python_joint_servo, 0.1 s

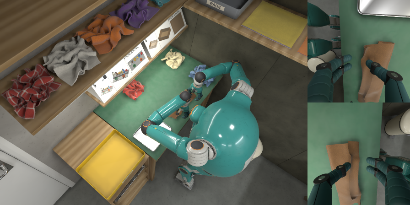R joints 35 64 -35 138 -112 100 70, 290 -241 58, 0 1 -100, -100 1 0, 36, tips 0 -27 146, 12 26 146, -12 26 147. L joints 77 19 -72 113 -111 96 106, 280 -59 61, 0 -3 -100, 100 0 0, 33, tips 0 25 146, 12 -24 147, -12 -24 147. Torso joints 477. Base. Camera 11 637 1422, 30 -41 -86, -79 -61 1
right.servo_j([0.616, 1.116, -0.611, 2.411, -1.949, 1.754, 1.216])
right.gripper.move(0.036)
right.move_thumb(0.000, -0.027, 0.146)
right.move_index(0.012, 0.026, 0.146)
right.move_middle(-0.012, 0.026, 0.147)
left.servo_j([1.348, 0.334, -1.256, 1.973, -1.929, 1.671, 1.844])
left.gripper.move(0.033)
left.move_thumb(0.000, 0.025, 0.146)
left.move_index(0.012, -0.024, 0.147)
left.move_middle(-0.012, -0.024, 0.147)
torso.move(0.477)
base.move(0.000, 0.000, 0.000)

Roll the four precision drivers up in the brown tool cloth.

right.servo_j([0.675, 1.101, -0.648, 2.371, -1.929, 1.751, 1.222])
right.gripper.move(0.043)
right.move_thumb(0.000, -0.031, 0.146)
right.move_index(0.012, 0.030, 0.146)
right.move_middle(-0.012, 0.030, 0.147)
left.servo_j([1.332, 0.389, -1.235, 2.024, -1.922, 1.658, 1.832])
left.gripper.move(0.035)
left.move_thumb(0.000, 0.026, 0.146)
left.move_index(0.012, -0.025, 0.147)
left.move_middle(-0.012, -0.025, 0.147)
